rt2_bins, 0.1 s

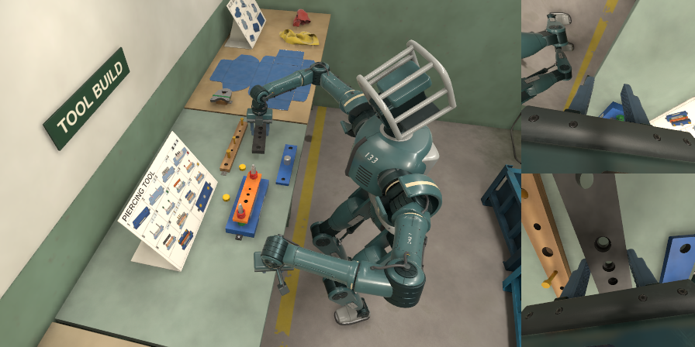R 421 -418 72, 0 0 -100, -98 20 0, 56. L 469 295 143, -2 -26 -97, 100 -8 0, 42. Base. Camera 553 790 1122, -7 -67 -74, -99 12 -2

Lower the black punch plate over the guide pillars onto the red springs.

0 134 137 133 128 128 150 149 128 128 128 128 128 128 158 128 128 128
